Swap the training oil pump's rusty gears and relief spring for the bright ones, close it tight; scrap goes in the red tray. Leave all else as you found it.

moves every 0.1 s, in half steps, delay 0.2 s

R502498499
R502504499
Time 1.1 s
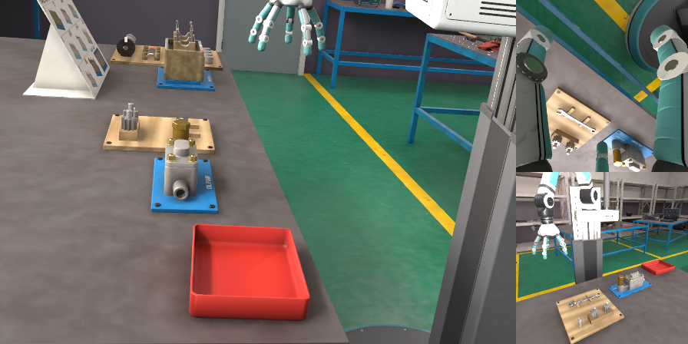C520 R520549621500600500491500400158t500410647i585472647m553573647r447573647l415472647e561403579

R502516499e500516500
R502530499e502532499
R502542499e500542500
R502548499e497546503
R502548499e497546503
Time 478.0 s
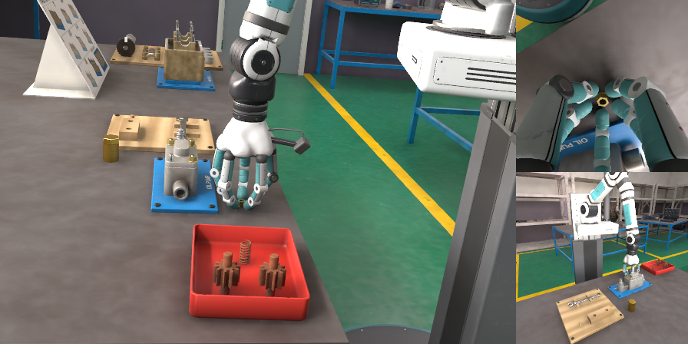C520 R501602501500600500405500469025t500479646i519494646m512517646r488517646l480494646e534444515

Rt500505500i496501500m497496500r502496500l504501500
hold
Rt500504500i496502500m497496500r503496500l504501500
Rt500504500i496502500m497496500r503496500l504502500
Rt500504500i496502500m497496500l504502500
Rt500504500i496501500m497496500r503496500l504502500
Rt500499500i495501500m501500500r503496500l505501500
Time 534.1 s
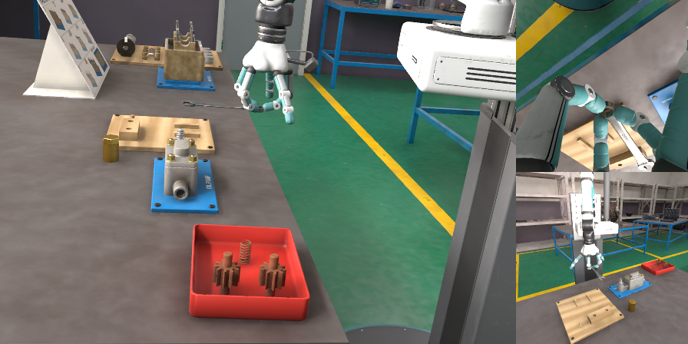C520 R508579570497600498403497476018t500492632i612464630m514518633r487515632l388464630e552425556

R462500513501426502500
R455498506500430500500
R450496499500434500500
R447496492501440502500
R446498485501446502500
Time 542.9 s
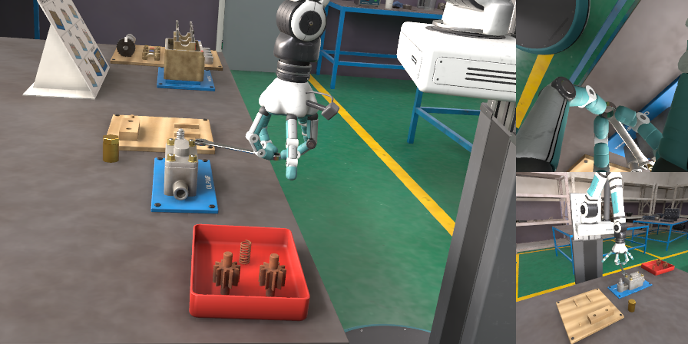C520 R517586514496600499402497520018t500493631i612464630m514519633r487516633l388464630e550427524

hold
R501494502
R503474501
R500456496501504502500
R490460471501516502500
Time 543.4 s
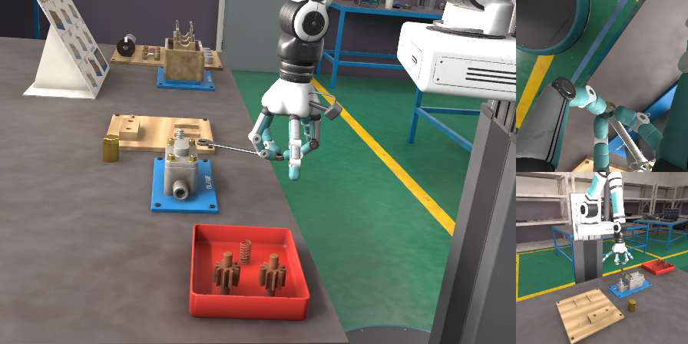C520 R518586514496600499402497520018t500493631i612464630m514519633r487516633l388464630e550426524

R479478448500526500500
R466490428500536500500
R457496416500544500500
R448500409501550502500
R438500407501554502500
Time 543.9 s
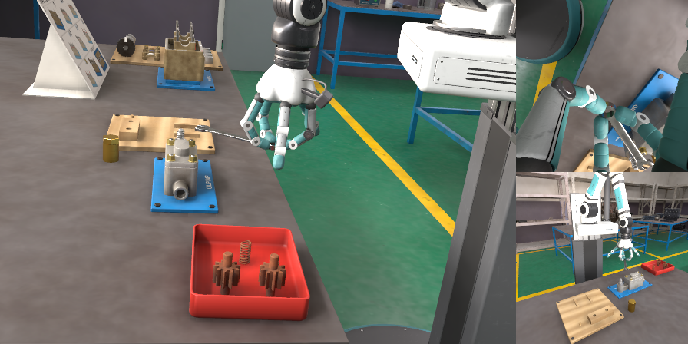C520 R514579503496600501407496538018t500493631i612464630m513519633r486516633l388464630e556424521

R428498409498558501500
R420496412498560501500
R415498418498560501500
R411498426499558503500
R412498439501556502500
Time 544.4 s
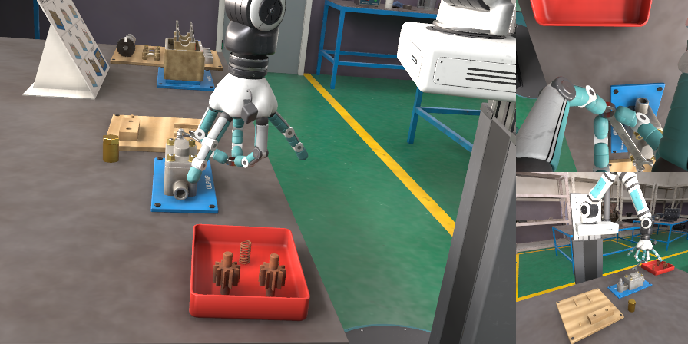C520 R495579478497600503439496579018t500493631i612464630m513519633r486516633l388464630e548434508

R416496448501554502500
R423496460499548503500
R431498470499542503500
R449510480498532501500
R467522488498520501500
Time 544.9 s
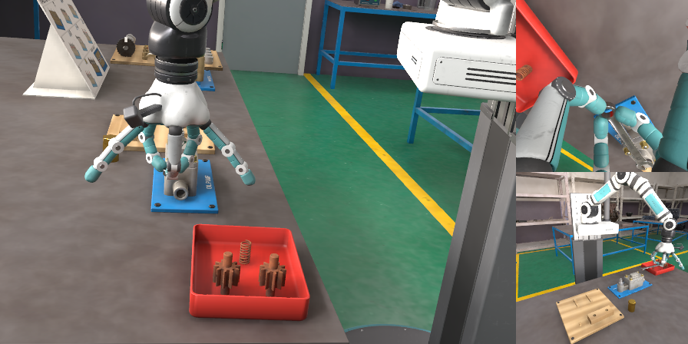C520 R472579461499600505486495599018t500493631i612464630m513519633r486516633l388464630e537449501

R485530495499510503500
R498530501
R503518501
hold
hold
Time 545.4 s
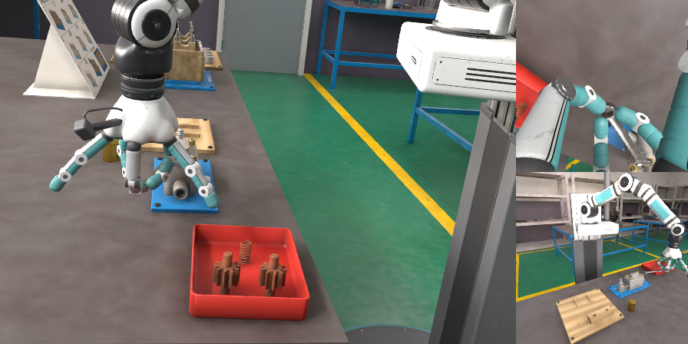C520 R463585458499600504504496600018t500493631i612464630m513519633r486516633l388464630e532459499

hold
hold
R500496506501498497500
R500496511
R501498513
R502498514
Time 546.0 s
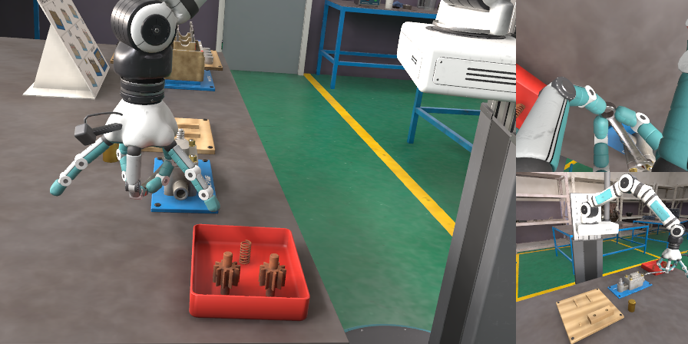C520 R463586459500600505502495600018t500493631i612464630m513519633r486516633l388464630e531460499

hold
hold
hold
R500496506
R501496513
R502496514
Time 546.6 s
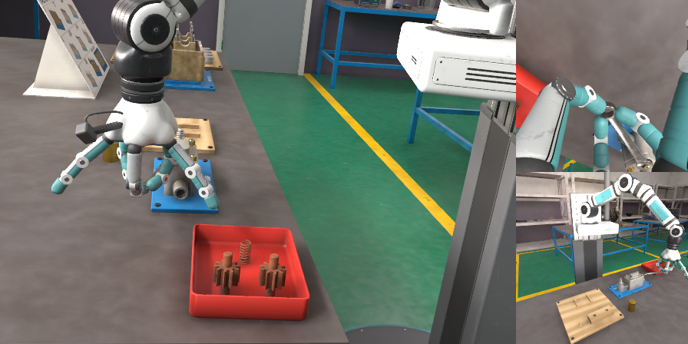C520 R463586460500600505502495600018t500493631i612464630m513519633r486516633l388464630e531460499

R501498513
R501498508
hold
hold
R486498508500512500500
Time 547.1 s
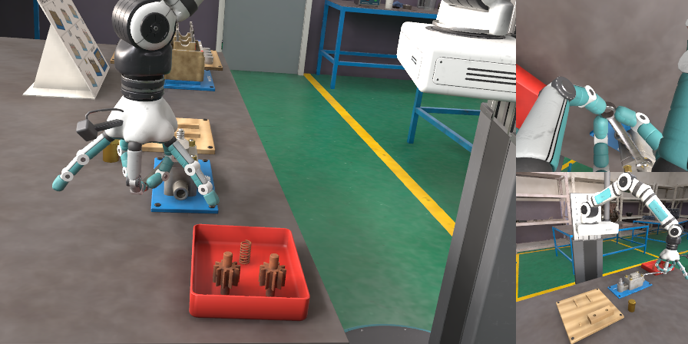C520 R462586463500600504502496600018t500493631i612464630m513519633r486516633l388464630e531459501

R470498510500524500500
R462498513502530499500
R461496516500530500500
R461496520500530500500
R463496522501530502500
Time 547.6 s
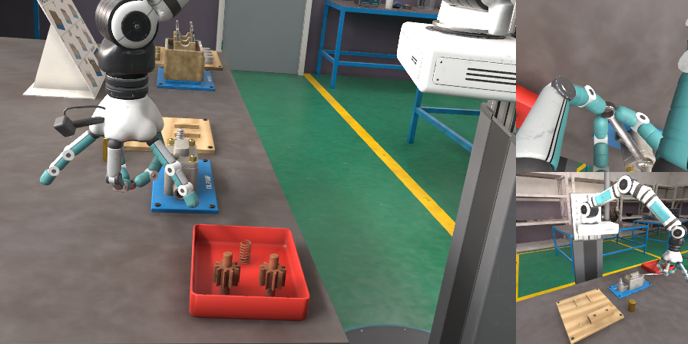C520 R456586464501600505520495598018t500493631i612464630m514519633r486516633l388464630e528463502

R464498523501530502500
R465498525500530500500
R466496527500532500500
R470496527500530500500
R482496520500518500500
